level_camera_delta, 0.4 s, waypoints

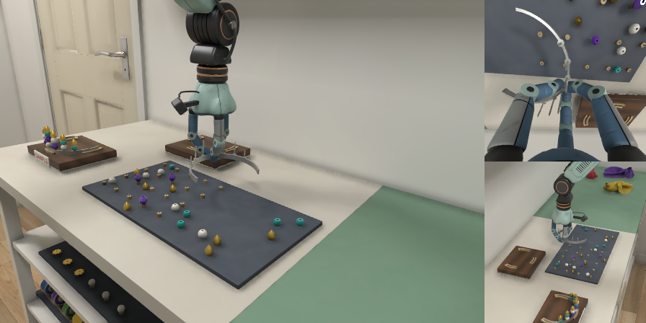R -56 234 670, -1 100 2, -41 -2 91, 0, tips 0 -10 146, 4 3 144, -4 4 145. Base. Camera 303, 1 35 94, 100 -4 0

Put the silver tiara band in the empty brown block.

R485497539501438500500t500511495i491493494m510492493 B500500500
